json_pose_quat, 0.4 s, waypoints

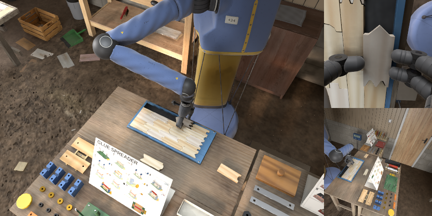R 499 -282 39, -1 0 -100, -88 47 1, 38, tips 0 -32 159, 15 29 160, -15 29 160. Base. Camera 1330 -368 1326, -58 -3 -81, -4 100 -1
{"arm": {"position": [0.499, -0.282, 0.039], "rotation": [0.004, 0.516, -0.856, -0.002], "gripper": 0.038, "thumb": [0.000, -0.032, 0.159], "index": [0.015, 0.029, 0.160], "middle": [-0.015, 0.029, 0.160]}, "base": [0.000, 0.000, 0.000]}

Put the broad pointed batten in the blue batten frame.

{"arm": {"position": [0.501, -0.279, 0.029], "gripper": 0.023, "thumb": [0.000, -0.025, 0.156], "index": [0.015, 0.023, 0.158], "middle": [-0.015, 0.023, 0.158]}}
